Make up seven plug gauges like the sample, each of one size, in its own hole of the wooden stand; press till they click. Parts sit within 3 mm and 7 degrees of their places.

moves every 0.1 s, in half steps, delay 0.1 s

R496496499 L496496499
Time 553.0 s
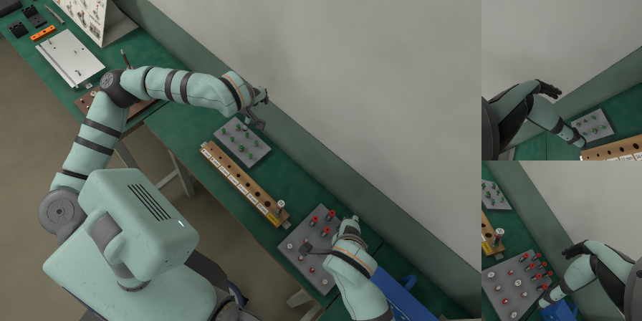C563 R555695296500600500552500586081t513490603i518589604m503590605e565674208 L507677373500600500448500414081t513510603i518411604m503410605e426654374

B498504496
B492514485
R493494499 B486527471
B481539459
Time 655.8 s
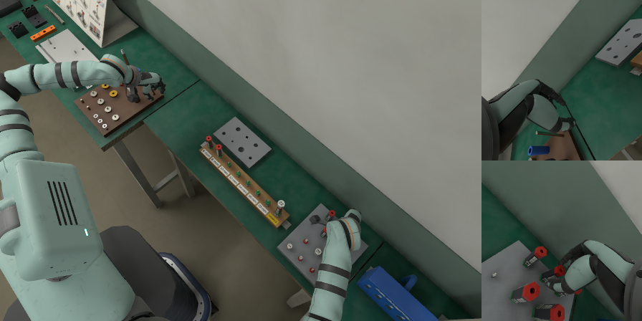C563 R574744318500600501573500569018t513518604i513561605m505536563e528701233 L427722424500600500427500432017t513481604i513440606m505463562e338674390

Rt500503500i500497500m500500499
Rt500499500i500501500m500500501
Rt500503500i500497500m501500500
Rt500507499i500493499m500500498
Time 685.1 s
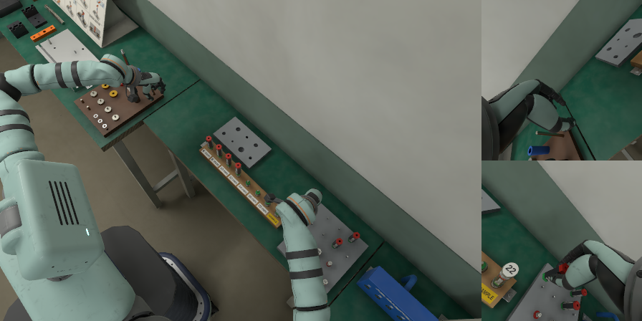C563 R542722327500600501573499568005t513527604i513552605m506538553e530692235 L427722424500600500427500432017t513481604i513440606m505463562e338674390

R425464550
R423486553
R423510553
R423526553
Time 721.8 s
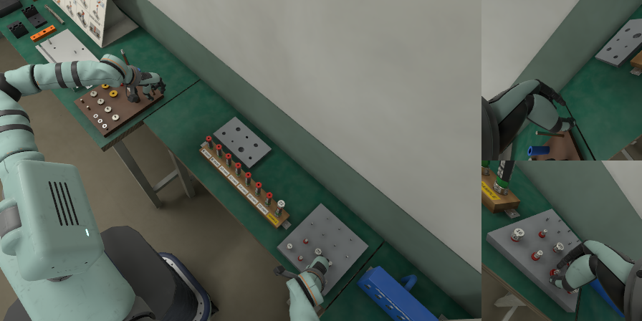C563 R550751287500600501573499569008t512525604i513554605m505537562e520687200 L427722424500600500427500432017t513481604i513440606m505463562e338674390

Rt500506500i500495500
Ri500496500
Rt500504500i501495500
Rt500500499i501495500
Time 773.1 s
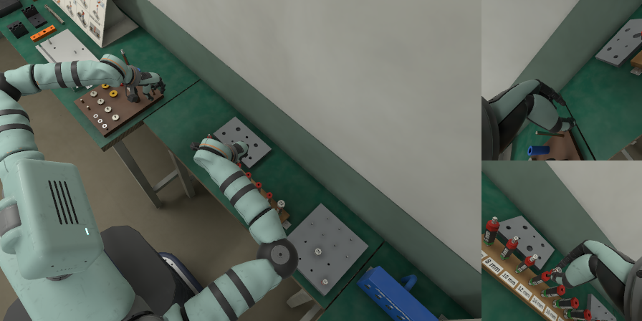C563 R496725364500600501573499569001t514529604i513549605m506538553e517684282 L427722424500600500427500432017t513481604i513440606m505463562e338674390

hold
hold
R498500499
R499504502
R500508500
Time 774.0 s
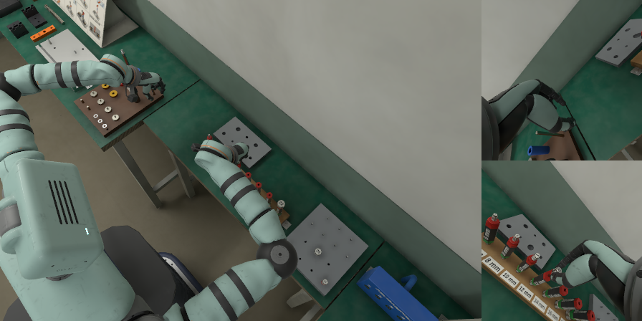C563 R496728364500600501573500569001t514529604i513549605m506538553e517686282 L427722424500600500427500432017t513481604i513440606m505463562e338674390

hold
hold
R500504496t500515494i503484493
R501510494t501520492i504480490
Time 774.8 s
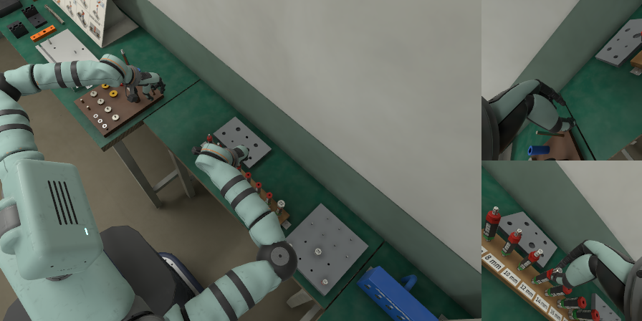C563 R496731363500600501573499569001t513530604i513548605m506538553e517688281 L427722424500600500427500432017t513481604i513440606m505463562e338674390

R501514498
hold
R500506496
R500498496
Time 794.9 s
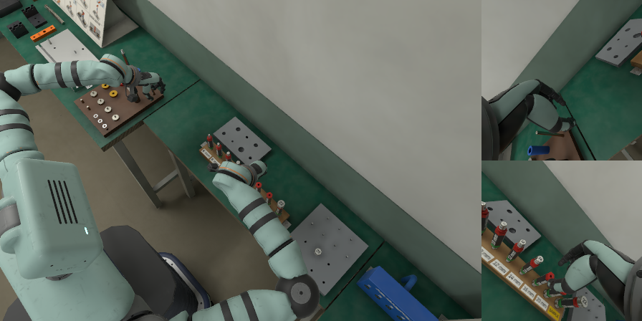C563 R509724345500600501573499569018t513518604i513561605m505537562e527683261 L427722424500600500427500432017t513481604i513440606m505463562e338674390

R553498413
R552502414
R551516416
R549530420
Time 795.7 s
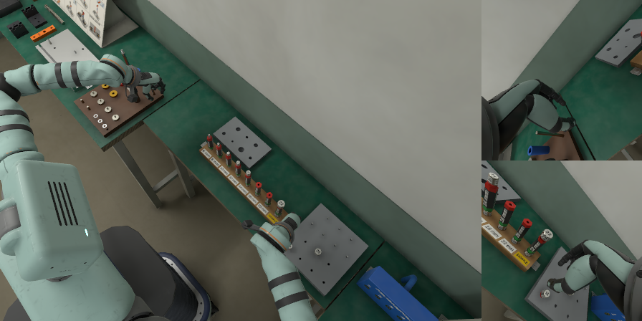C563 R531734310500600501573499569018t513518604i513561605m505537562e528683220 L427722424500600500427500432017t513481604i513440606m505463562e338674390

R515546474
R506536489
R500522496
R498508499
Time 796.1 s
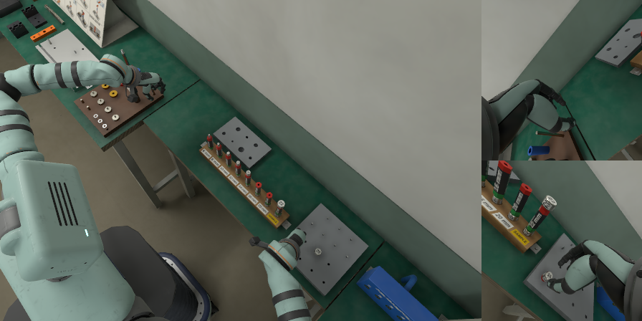C563 R535746304500600501573500569018t513518604i513561605m505537562e526687214 L427722424500600500427500432017t513481604i513440606m505463562e338674390

hold
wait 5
R498498499
hold
R498496499
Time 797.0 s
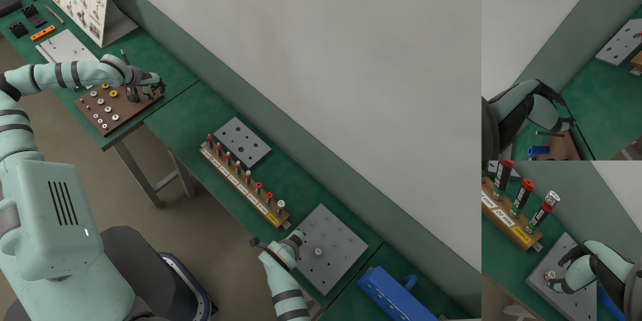C563 R535747304500600501573500569018t513518604i513561605m505537562e526688214 L427722424500600500427500432017t513481604i513440606m505463562e338674390

hold
R498500499
R498516499
R499528497t500501500i499499500
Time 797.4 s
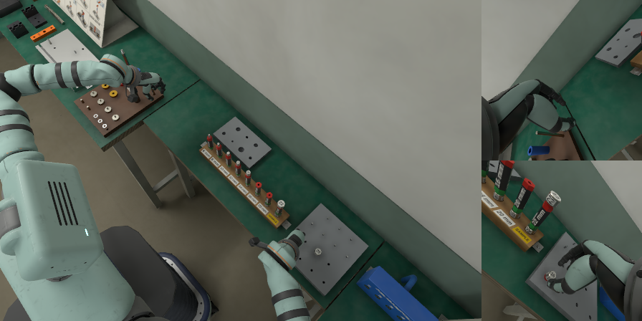C563 R535747305500600501573499569018t513518604i513561605m505537562e526688215 L427722424500600500427500432017t513481604i513440606m505463562e338674390

R499520497t500504500i500497500
R498506499t500501500i500499500
Rt500503500i500497500
R499498497t500499500i499500500
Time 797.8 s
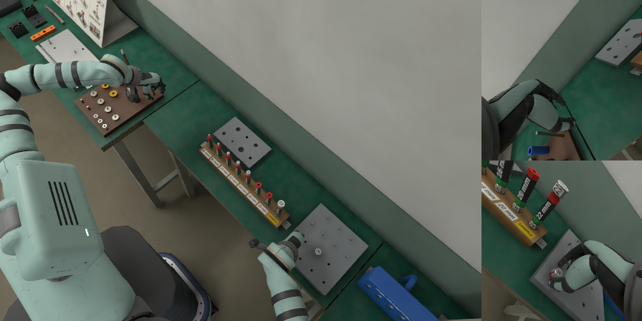C563 R535751304500600501573500569014t513521604i513558605m505537562e526691215 L427722424500600500427500432017t513481604i513440606m505463562e338674390

Rt500504500i500495500
hold
Rt500504500i500495500
Rt500504500i500495500
Rt500504500i500495500
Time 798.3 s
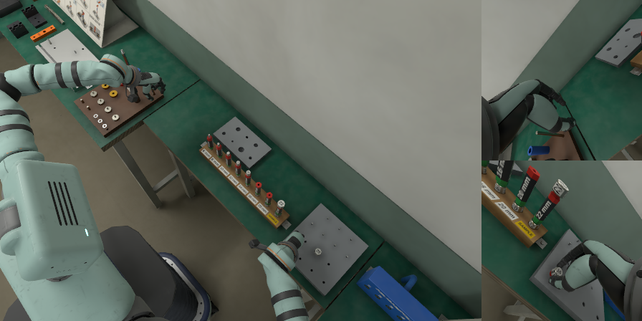C563 R535751304500600501573500569009t513524604i513554605m505537562e526691215 L427722424500600500427500432017t513481604i513440606m505463562e338674390

Rt500498500i501495500
Rt500498500
Rt500505499i500496499
Rt501511497i501494497m500500498
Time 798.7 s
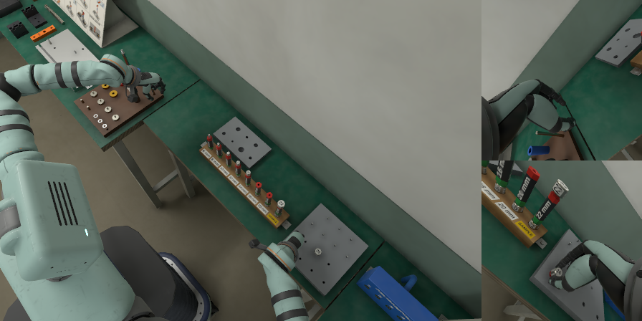C563 R535751304500600501573500569007t513523605i513549606m505537562e526691215 L427722424500600500427500432017t513481604i513440606m505463562e338674390

Rt501514496i501491496m500500497
hold
Rt501511497m500500497
hold
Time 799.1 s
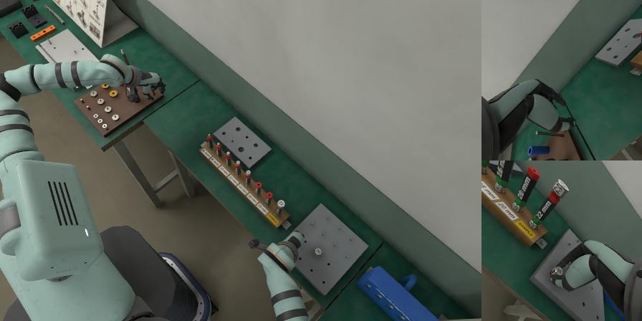C563 R535751304500600501573500569005t513526604i513550605m505537559e526691215 L427722424500600500427500432017t513481604i513440606m505463562e338674390

Rm500500497
hold
R498488499
R498472499m500500498
R497454501
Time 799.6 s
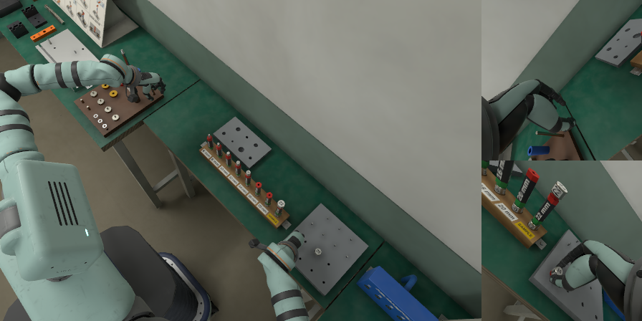C563 R535750304500600501573499569005t513526604i513550605m506537556e526690215 L427722424500600500427500432017t513481604i513440606m505463562e338674390

R495440504
R487428520m500500498
R476418539
R470416554
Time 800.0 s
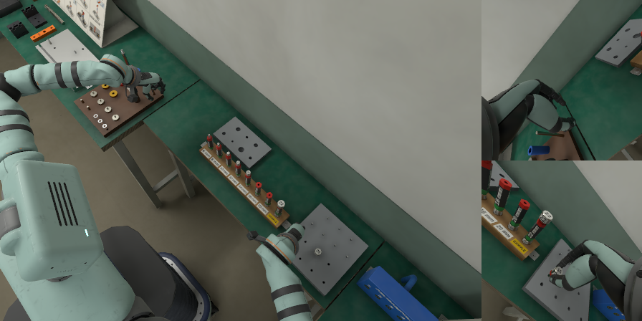C563 R533736308500600501573499569005t513526604i513550605m506537554e527685216 L427722424500600500427500432017t513481604i513440606m505463562e338674390

R467416560
R461424566
R457442574
R452464583
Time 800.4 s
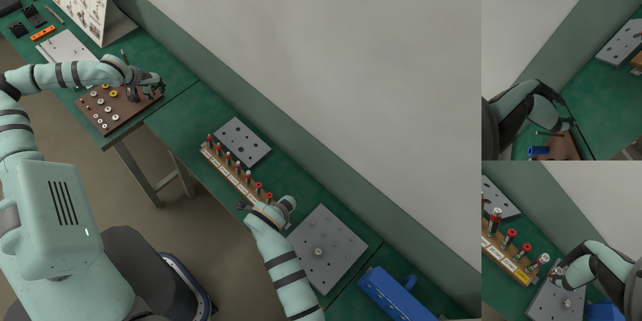C563 R525720322500600501573500569005t513526604i513550605m506537553e530680231 L427722424500600500427500432017t513481604i513440606m505463562e338674390

R451484589
R453502586
R458518575
R469530552
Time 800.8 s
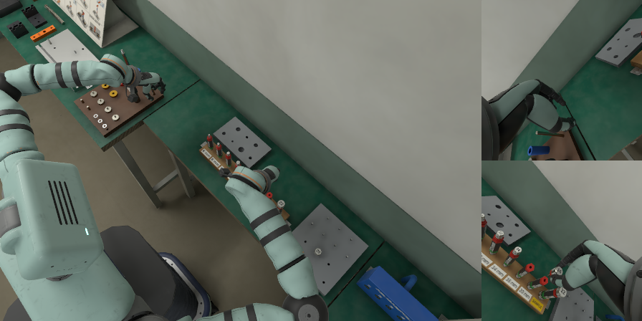C563 R515718342500600500573500569005t513526604i513550605m506537553e529679255 L427722424500600500427500432017t513481604i513440606m505463562e338674390

R486536522
R497532501
R500516496
R499504497
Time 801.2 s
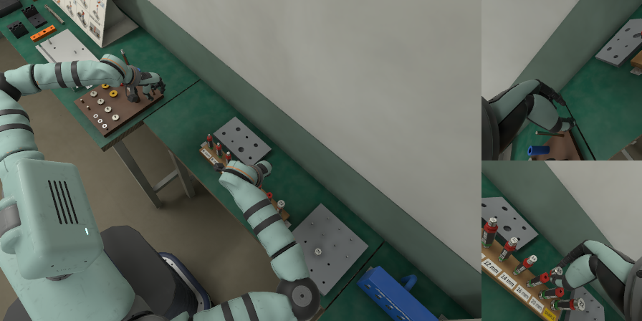C563 R512725347500600501573500569005t513526604i513550605m506537553e526684262 L427722424500600500427500432017t513481604i513440606m505463562e338674390

hold
hold
hold
hold
hold
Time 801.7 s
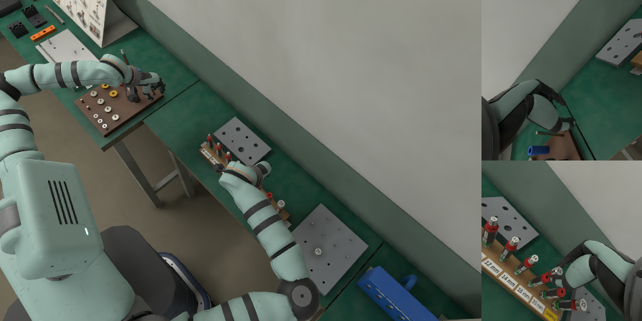C563 R512726347500600501573500569005t513526604i513550605m506537553e526685262 L427722424500600500427500432017t513481604i513440606m505463562e338674390

hold
R501496494
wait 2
R501498498
hold
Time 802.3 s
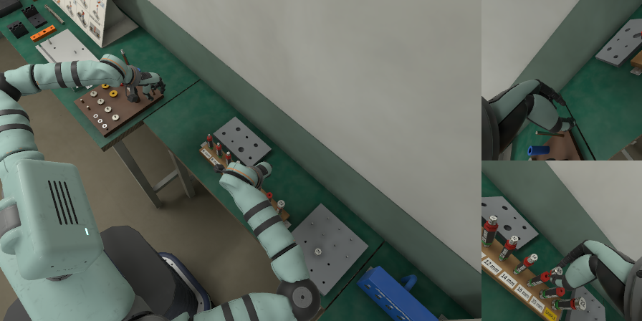C563 R512725347500600501573500569005t513526604i513550605m506537553e527685262 L427722424500600500427500432017t513481604i513440606m505463562e338674390

hold
R499500497
R498504499
R498506499
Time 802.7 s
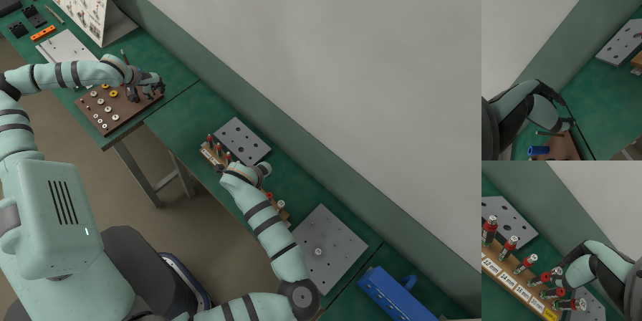C563 R512726347500600501573500569005t513526604i513550605m506537553e526685262 L427722424500600500427500432017t513481604i513440606m505463562e338674390

R499506497
R499506497
R499506497
hold
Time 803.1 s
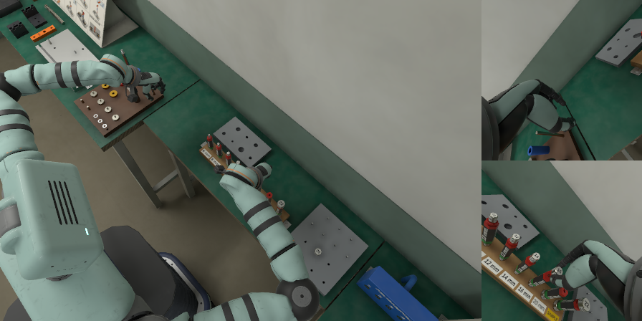C563 R512728347500600501573500569005t513526604i513550605m506537553e526687262 L427722424500600500427500432017t513481604i513440606m505463562e338674390

hold
R499498497
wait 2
R500504496
R498510495t502508498i501493498m500501499
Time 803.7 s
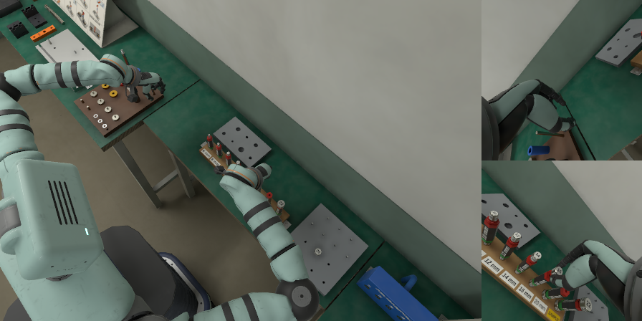C563 R512729347500600501573500569005t513526604i513550605m506537553e526687262 L427722424500600500427500432017t513481604i513440606m505463562e338674390

R499506493t500503499i500498499m500501500
Rt500499500i500501500m500499500
Ri500501500m500499501
Rt500498500i500501500
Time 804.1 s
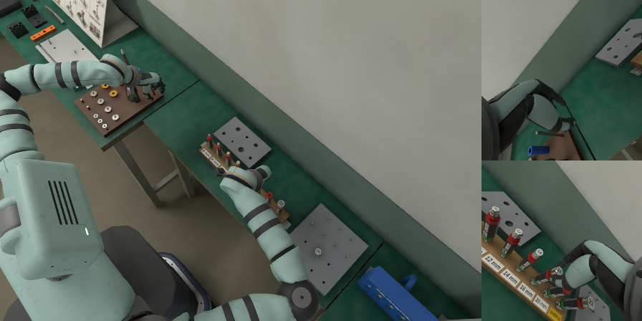C563 R512731347500600501573499569006t513525604i513551605m506537553e527688262 L427722424500600500427500432017t513481604i513440606m505463562e338674390

Rt500498500i500502500
R499500497t500494500i500507500m500500501
R496508498t500493500i500509500m500500504
R496518500i500508500m500500505
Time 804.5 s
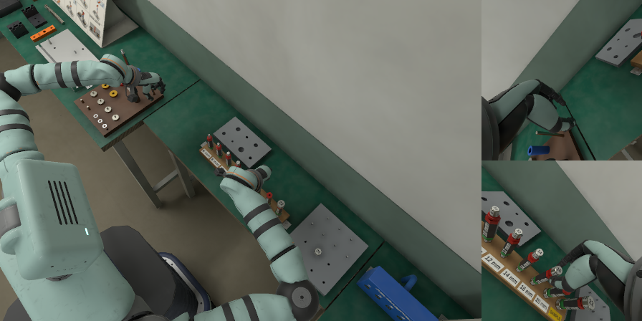C563 R512731347500600501573500569011t513522604i513554605m506537554e526688262 L427722424500600500427500432017t513481604i513440606m505463562e338674390

R494518499m500500505
R494514499m500500505
R496512500
R498512499m499500502
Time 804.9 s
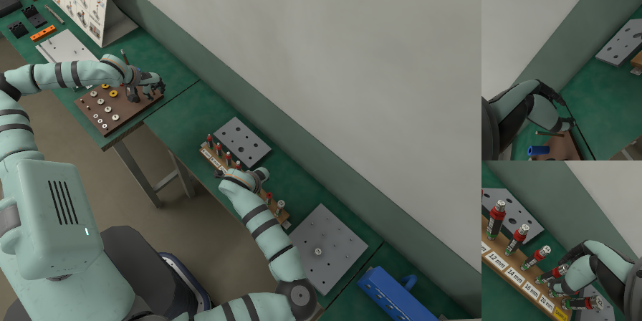C563 R511735347500600501573499569020t513517604i513562605m506536559e526690262 L427722424500600500427500432017t513481604i513440606m505463562e338674390

R499514497m499500503
R499512497
R499498497m500501505
R500486496m500502506
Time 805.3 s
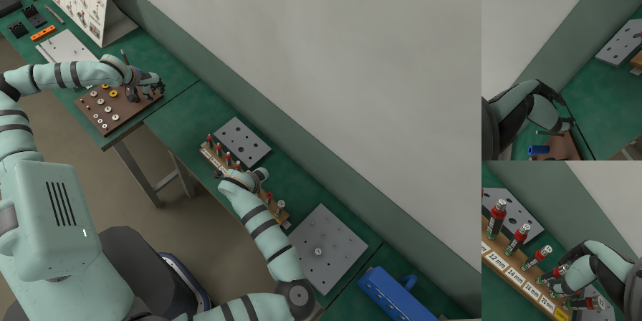C563 R511735347501600501573499569020t513517604i513562605m505536557e526691263 L427722424500600500427500432017t513481604i513440606m505463562e338675390

R503478495m500501505
R507472492t500502500i500498500m500500503
R505478491t500503500i500497500m500499500
Rt500501500i500499500
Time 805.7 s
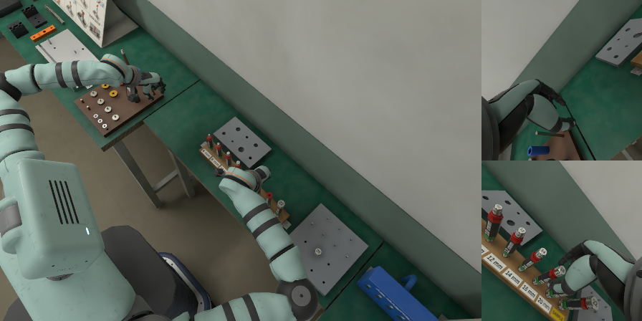C563 R511731347500600501573500569020t513517604i513562605m505537564e526688262 L427722424500600500427500432017t513481604i513440606m505463562e338674390

Rt500502500i500498500m500500498
Rt500506499i500494499m500500497
Rt500504500i500496500m500500499
R499496497i500496500m500500501
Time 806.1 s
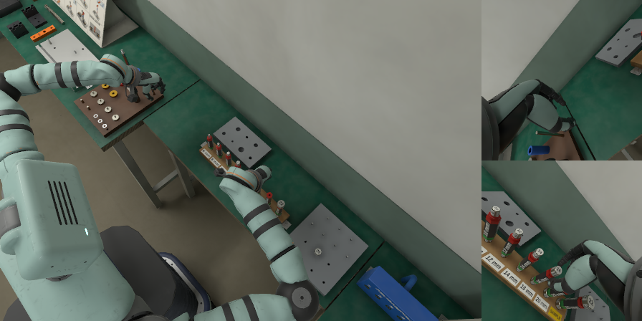C563 R512731347500600501573500569013t513522604i513557605m505537561e527688262 L427722424500600500427500432017t513481604i513440606m505463562e338674390

Rt500502501i500497501
Rt500503500i500496500
Rt500504500i500495500
Rt500504500i500494500
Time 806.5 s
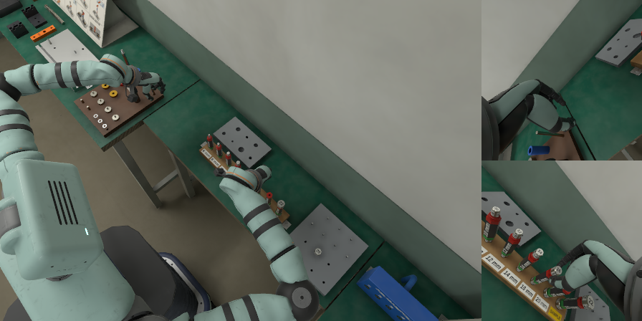C563 R512730347500600501573499569009t513524604i513554606m505537562e527688262 L427722424500600500427500432017t513481604i513440606m505463562e338674390

Rt500504500i500495500
Rt500502500i500497499
Rt500506498i501494497m500500498
Rt501510497i502490496m500500497
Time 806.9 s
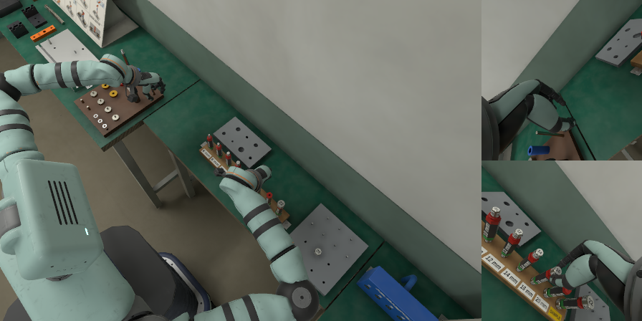C563 R512730347500600501573499569006t513526605i513551606m505537563e527688262 L427722424500600500427500432017t513481604i513440606m505463562e338674390

hold
Rt501511497i502490497m500500497
R499492497
R499488497m500500497
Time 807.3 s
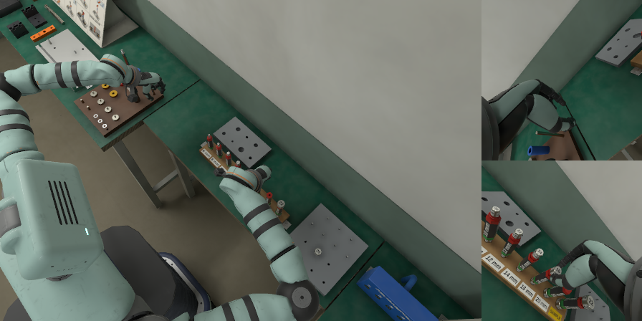C563 R512730347500600501573500569004t513527604i514550605m505537558e527688262 L427722424500600500427500432017t513481604i513440606m505463562e338674390

R499488497
R500490496
Rm500500498
R499494497
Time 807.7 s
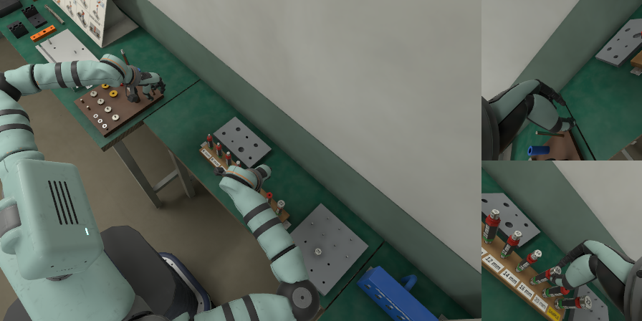C563 R512729347500600501573500569004t513527604i514550605m505537556e527687262 L427722424500600500427500432017t513481604i513440606m505463562e338674390

hold
Rm500500498
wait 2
R502502496
R503506495t501508498i501492498m500501499
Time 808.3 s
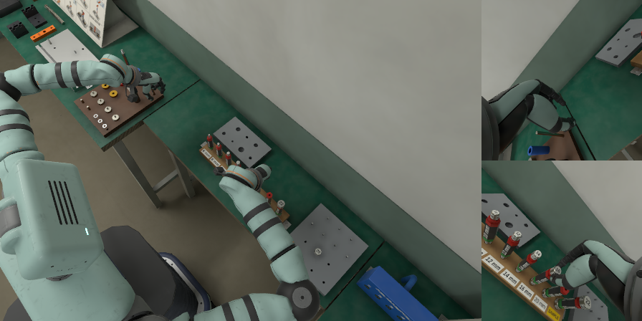C563 R512729347500600501573499569004t513527604i514550605m505537554e527687262 L427722424500600500427500432017t513481604i513440606m505463562e338674390

R501504494t500503499i500497499m500501500
Rt500499500i500501500m500500501
Rt500499500m500499501
Rt500498500i500502500
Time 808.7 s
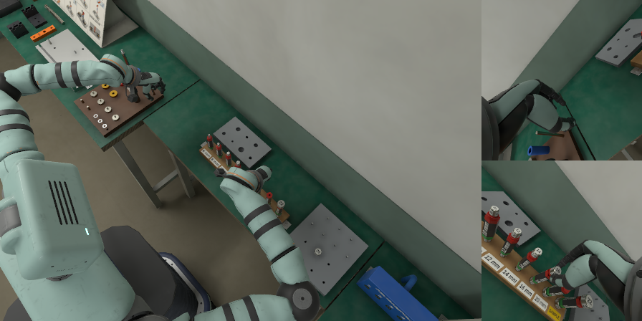C563 R512730346500600501573499569006t513526605i514551606m505538553e527688261 L427722424500600500427500432017t513481604i513440606m505463562e338674390

Rt500498500i500502500
Rt500495500i500506500m500500501
Rt500493500i499508500m500500504
Rm500500505
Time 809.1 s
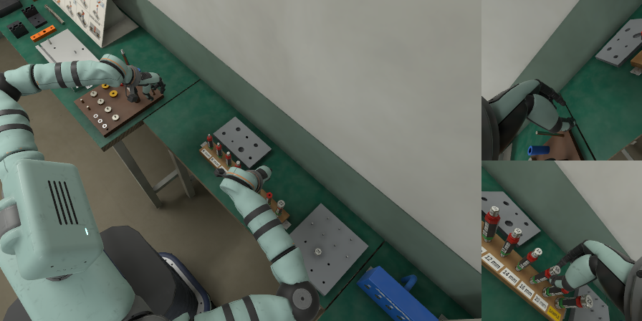C563 R512730346500600501573499569010t513523605i514554606m505537554e527687261 L427722424500600500427500432017t513481604i513440606m505463562e338674390

Rm500500505
Rm500500504
Rm500500503
hold
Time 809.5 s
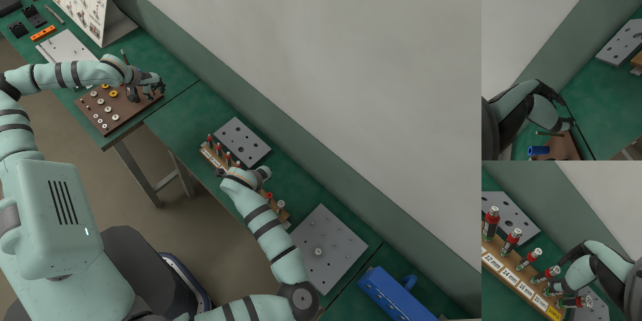C563 R512730346500600501573500569019t513517605i513561606m505537561e527687261 L427722424500600500427500432017t513481604i513440606m505463562e338674390

hold
R506478489t500498500i500502500
R517464477
R539470455
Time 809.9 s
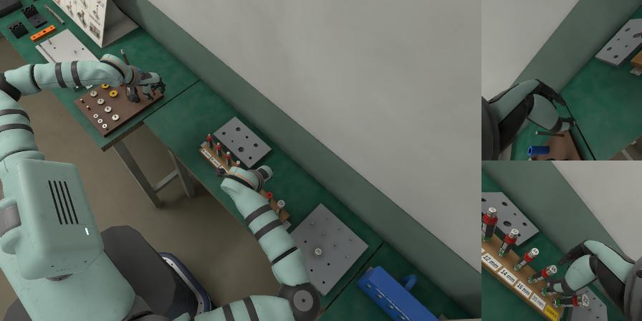C563 R513727345500600501573499569020t513517605i513562606m505537562e527686260 L427722424500600500427500432017t513481604i513440606m505463562e338674390

R559486434
R567496428
R567502428
R566512429
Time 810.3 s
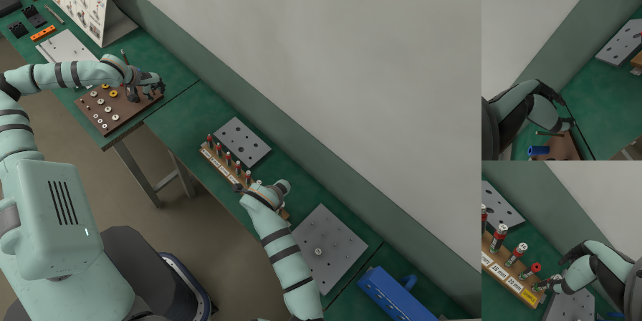C563 R526725331500600501573499569021t512516605i513563606m505537562e530684245 L427722424500600500427500432017t513481604i513440606m505463562e338674390

R564526430
R563534432
R562538434
R559540434
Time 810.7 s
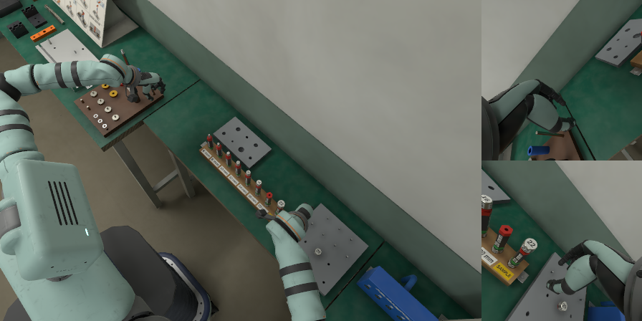C563 R542733314500600501573500569022t512516605i513563606m505537562e528685223 L427722424500600500427500432017t513481604i513440606m505463562e338674390

R559538434
R553536440
R543534451
R528532470
